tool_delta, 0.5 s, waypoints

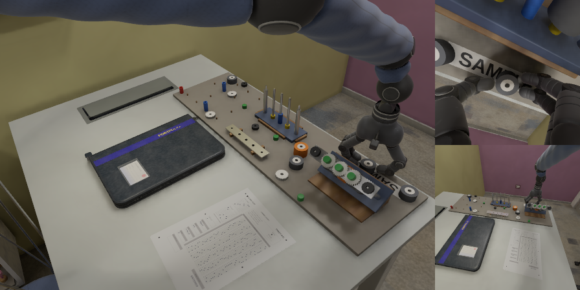R 384 685 672, -1 100 1, -82 -1 57, 46, tips 0 -35 158, 15 33 160, -15 33 160. Base. Camera 705, -4 65 76, 100 7 0

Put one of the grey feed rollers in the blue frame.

R500500500500500500492t500503500i500495500m500495500
